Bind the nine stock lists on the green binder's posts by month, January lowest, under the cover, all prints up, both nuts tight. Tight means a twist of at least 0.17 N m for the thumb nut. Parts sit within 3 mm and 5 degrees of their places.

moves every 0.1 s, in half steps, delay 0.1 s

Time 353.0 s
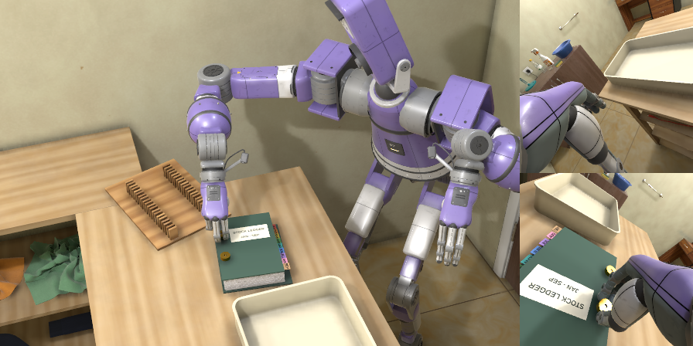C538 R463825604500600499499499400015t514530624i524560625m505562625r490543556e457775702 L592789555500600500532500595096t515512623i521394624m504394625r487393622e668776582

hold
R498500502500522500500
R498500502502546500500
R500500502502568500500e498494489
R500500502500578500500
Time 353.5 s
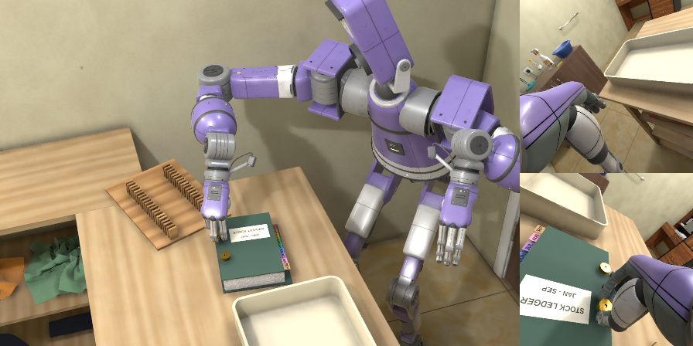C538 R463825604500600500471500404015t514531624i524560625m505562625r490543556e457775701 L592789555500600500532500595096t515512623i521394624m504394625r487393622e668776582

R498500502500574500500
R497500504500558500500
R499500504500534500500
hold
Rt508521492i497486495
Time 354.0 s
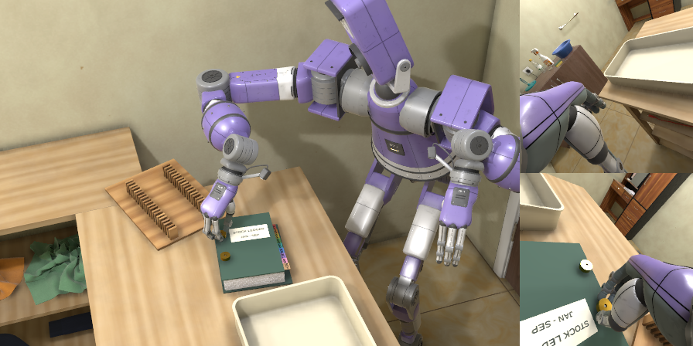C538 R463825604500600499435499424016t513531624i524560626m505562625r490543556e457776696 L592789555500600500532500595096t515512623i521394624m504394625r487393622e668776582

hold
R499500504502504500500
R499500504502514500500
R500500502502526500500
R500500502502540500500
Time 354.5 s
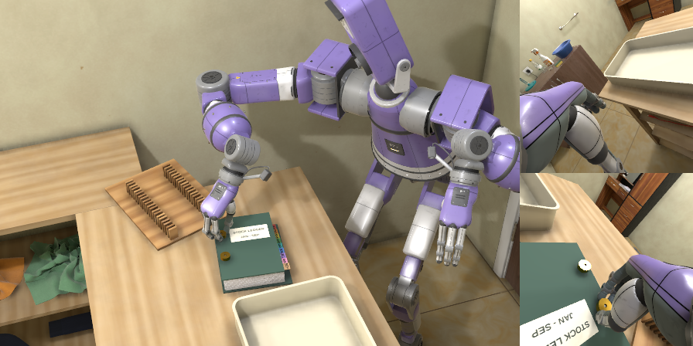C538 R463825604500600499428499430016t514531624i524561626m505562625r490543556e457776694 L592789555500600500532500595096t515512623i521394624m504394625r487393622e668776582

R499500504502548500500e500498457
R499500504502544500500
R499500504502536500500
R500500502502520500500t501520494m500487495
hold
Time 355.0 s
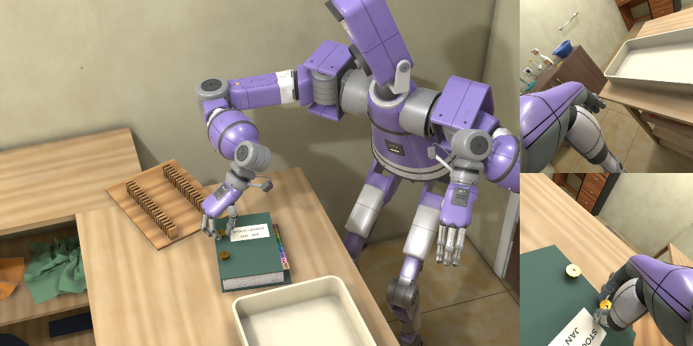C538 R463825603500600499410499457014t518532624i523558625m506562625r490543556e457776685 L592789555500600500532500595096t515512623i521394624m504394625r487393622e667776581

hold
Rt502520493i498490496m500487494
R499500504500502500500
R499500504500508500500
R499502504502514498500t501520493
R499502504502522498500
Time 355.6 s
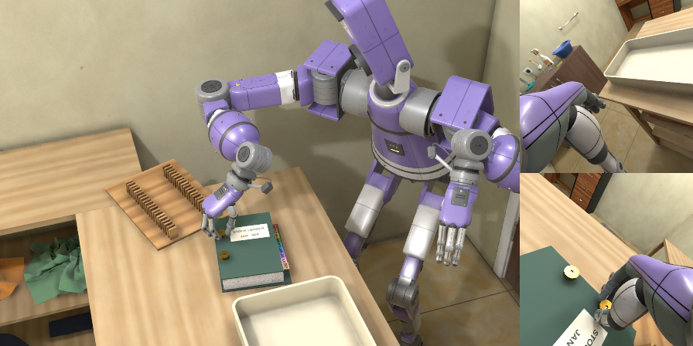C538 R463824603500600499407500462014t517532624i523558625m507563626r490543556e457777684 L592789555500600500532500595096t515512623i521394624m504394625r487393622e667776582

R499500504502526500500
R499500504502528500500
R499502504500528500500
R499502506500524500500t503520493i499492497m499484493
R499500506502520500500
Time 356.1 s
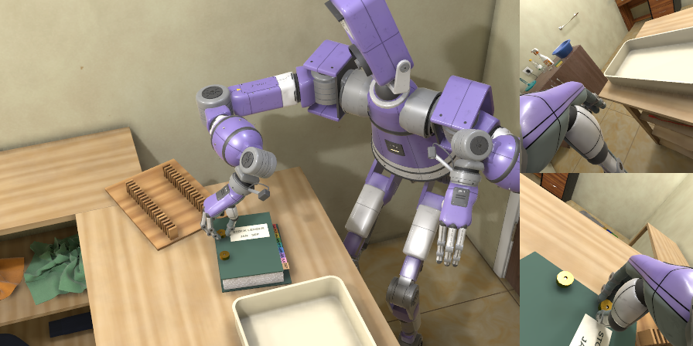C538 R463824603499600499401499484014t513531624i523557625m507564626r490543556e458778678 L592789555500600500532500595096t515512623i521394624m504394625r487393622e667776582

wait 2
Rt506521493
hold
Rt505516495i499495498m498488495
R501500504502498498500t502505499i499498500m499496499
R501498504502492498500t500499500i500501500m500501500
R501498504500490500500t500499500i500501500
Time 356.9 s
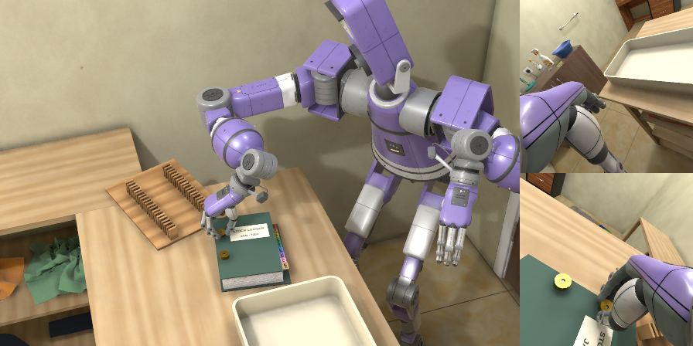C538 R463824604500600500401500487016t513531624i524557625m508565626r490543556e458778677 L592789555500600500532500595096t515512623i521394624m504394625r487393622e667776582

R502498502500488500500t500498500i500501500m500501500
R502500502500476500500t500498500i500502500m500502500e496490522
R502500500502462500500t500494500i500507499m500505499r500499502
R502500500500436498500t501494500i500512499m499505499r500499505
R504500501500410498500i499511500m499503499r500497507
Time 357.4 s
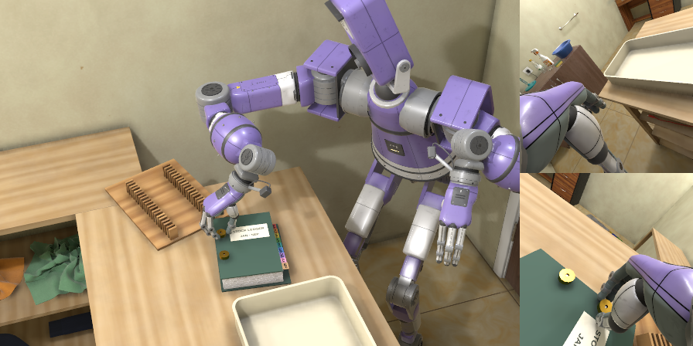C538 R463824604499600500407500464025t513526624i524563625m508569626r490543557e457776685 L592789555500600500532500595096t515512623i521394624m504394625r487393622e667776582

R504500503500398500500t502499500i499505501r500498507
R504500503500398500500t501500500r500499505e502486576
R502500502498398500500m499500500r500500503
R500498502498404500500
R498500502498408498500r500500501
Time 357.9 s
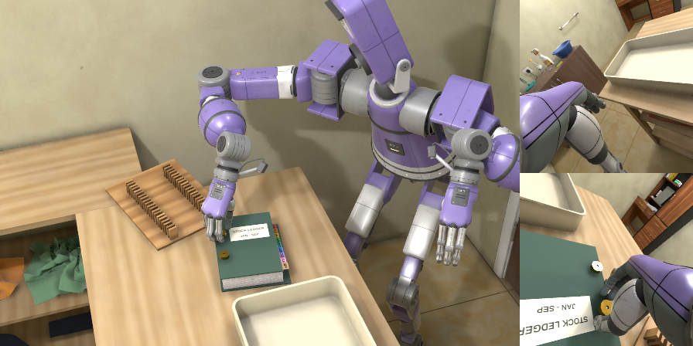C538 R464824604500600501470500405032t515523624i523570625m507571625r490540565e457774702 L592789555500600500532500595096t515512623i521394624m504394625r487393622e668776582

R498500502498408498500
R496500501498406500500
R498500502500406500500
R498500500500400500500e497510440
R498500500500396500500
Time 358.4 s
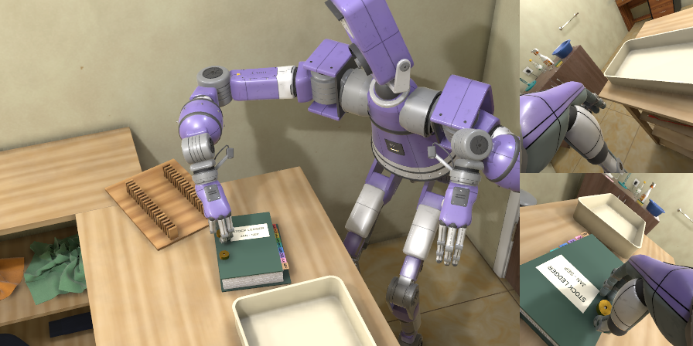C538 R463824605500600501552501414032t515523624i523570625m506571625r490540566e457776695 L592789555500600500532500595096t515512623i521394624m504394625r487393622e667776582

R498500500500404500500
R500502500500418500500
R498504500500440500500
R500502500500458500500e506496456
R500500500500474502500
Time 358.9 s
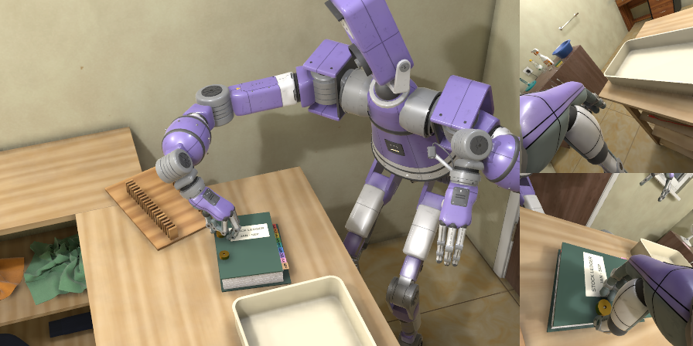C538 R463825605501600500596499470032t515523624i523570625m506571625r490540566e458778677 L592789555500600500532500595096t515512623i521394624m504394625r487393622e667776582

hold
hold
hold
Rt500504500i500495500m500495500
hold
Rt500504500i500495500m500495500
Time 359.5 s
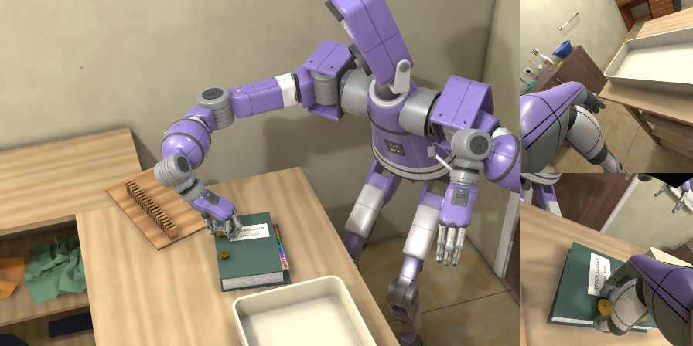C538 R463825605500600500598500478028t515525624i523568626m506569625r490540566e459778676 L592789555500600500532500595096t515512623i521394624m504394625r487393622e667776582

Rt500504500i500495500m500495500
Rt500499500i500495500m500495500
Ri500495500m500495500
Ri500494500m500495500
Ri500496500m500499500
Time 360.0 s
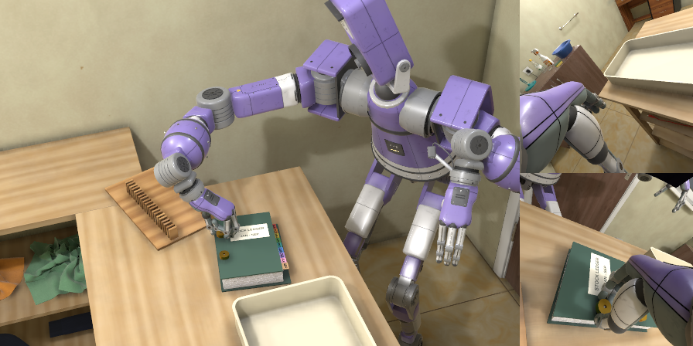C538 R463825605500600500598500478021t515526624i524561626m506562626r490540566e459778676 L592789555500600500532500595096t515512623i521394624m504394625r487393622e667776582

Rt501509498i499496498m500497498r500500499
R498502500t502517496i499493497m500493496r500500497
Rt502518495i499492496m500492496
Rt501515496i499492497r500500497
R500500500500504500500i498492497r500500497
R500500500500510500500
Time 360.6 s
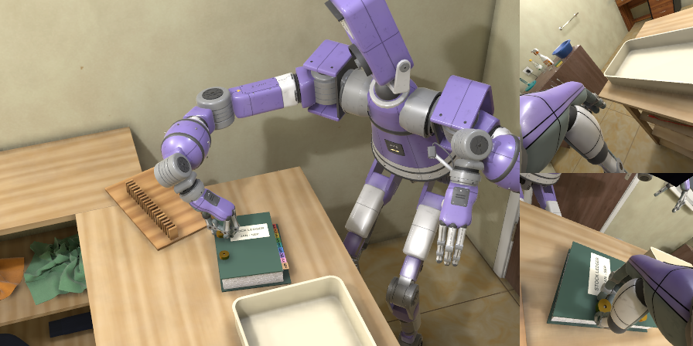C538 R463825605500600500597500477017t516528624i524559625m507560625r490540562e459778676 L592789555500600500532500595096t515512623i521394624m504394625r487393622e667776582

R500500500500518500500r500500497
R500500500500526500500
R498500500500524500500r500501497
R498500500500514500500
Rt503516495i499492497m499490496r500501498
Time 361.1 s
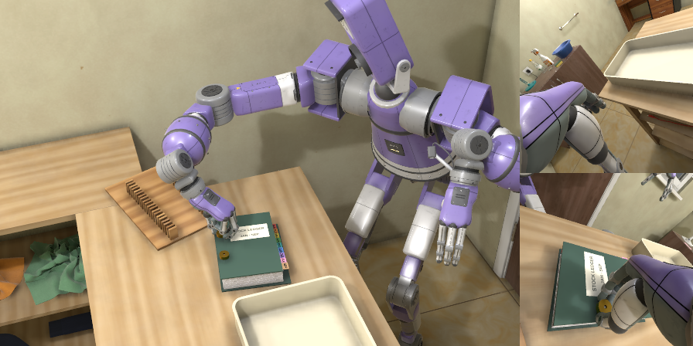C538 R463825605500600500592500461017t513529624i524559625m507561625r490541558e458778681 L592789555500600500532500595096t515512623i521394624m504394625r487393622e667776582

Rt504519495i498491497m499489496r500501498
R498500500500506500500t505521494i498490497m499488495
R498500500500518500500r500501499
R498500498500524500500m499487494
R498500500500524500500i498490496
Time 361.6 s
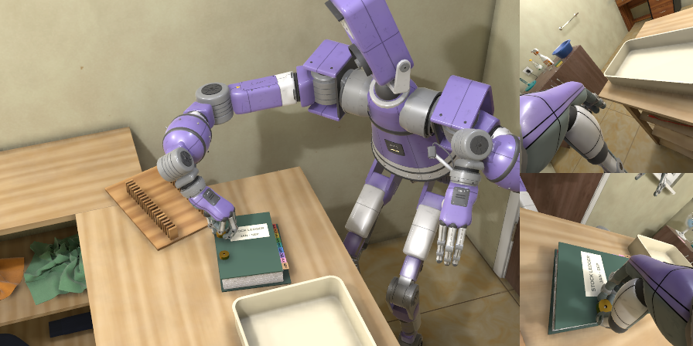C538 R463825605500600500588500453016t513529624i524558625m507562625r490543556e457778684 L592789555500600500532500595096t515512623i521394624m504394625r487393622e667776582

R498500500500518500500
R498500498498510500500
Rt507520493i498492497m498486494
hold
hold
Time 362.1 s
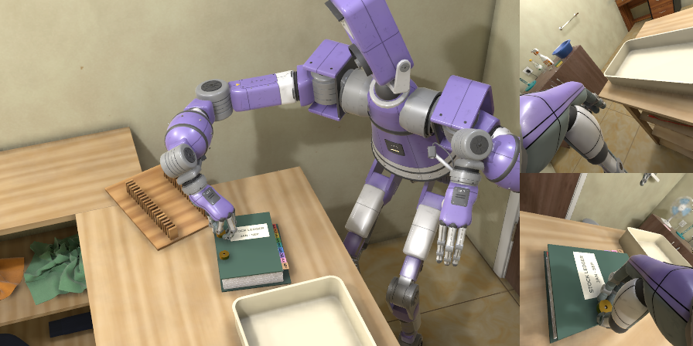C538 R463825605500600500583500444015t512529624i524557625m507562625r490543556e457778687 L592789555500600500532500595096t515512623i521394624m504394625r487393622e667776582

R496500497500508500500t508521493
R496500497500518500500
R498500500500526500500e498490522
R498500500500530500500
R498500500500532500500
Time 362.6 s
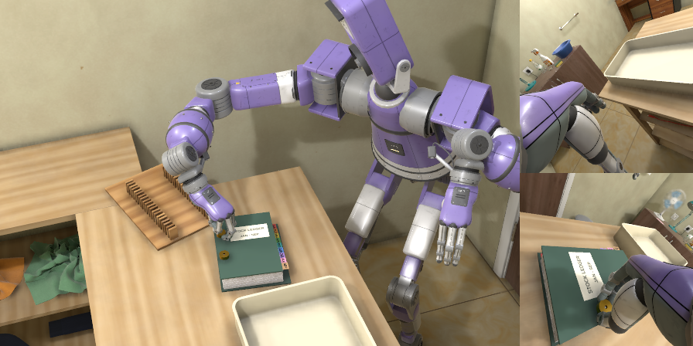C538 R463825605500600500575500434015t513529624i524557625m506562626r490543556e457777691 L592789555500600500532500595096t515512623i521394624m504394625r487393622e667776582

R496500499500532500500
R496500499500528500500
R496500499500522500500
R498500500500514500500t509520494
hold
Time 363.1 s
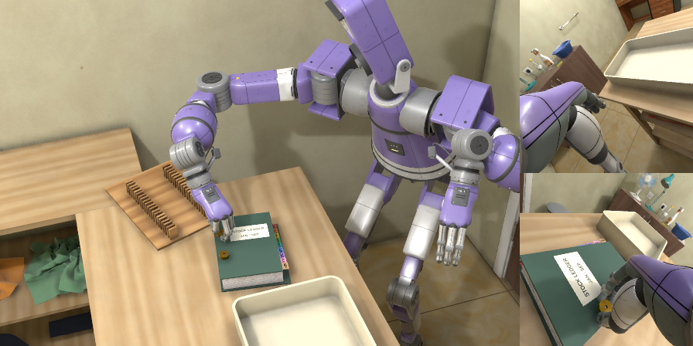C538 R463825605501600500558500419015t513530624i524557625m506562626r490543556e457776695 L592789555500600500532500595096t515512623i521394624m504394625r487393622e667776582

hold
R498500500500510500500
R498500500500520500500
R498500500500530500500
R498500500500534500500
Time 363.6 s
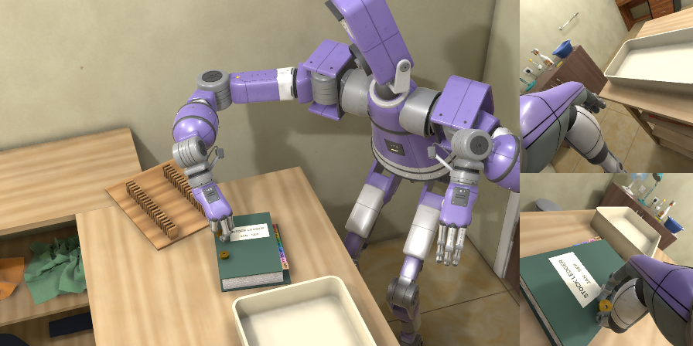C538 R463825605501600500550500413015t514529624i524557625m506562626r490543556e457776698 L592789555500600500532500595096t515512623i521394624m504394625r487393622e667776582

R498500502500532500500
R498500502500526500500
R498500502500516500500
hold
hold
